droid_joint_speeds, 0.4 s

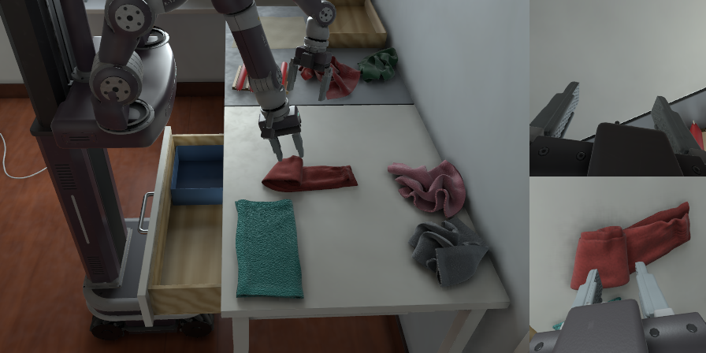R joints -6 19 34 107 -68 5 -11, 452 -169 219, 30 -5 -95, 95 -11 31, 45. L joints -5 47 15 71 20 56 -132, 521 89 236, -15 -27 -95, -83 56 -3, 94. Torso joints 679. Base. Camera 320 -1126 1015, 5 74 -67, 100 -5 2

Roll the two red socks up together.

[-0.06, -0.86, 1.67, -1.05, -0.48, 0.09, 0.57, 0.52, 0.00, 0.01, -0.01, -0.01, 0.00, 0.01, 0.00, 0.00, 0.000, 0.000, 0.000, 0.000]
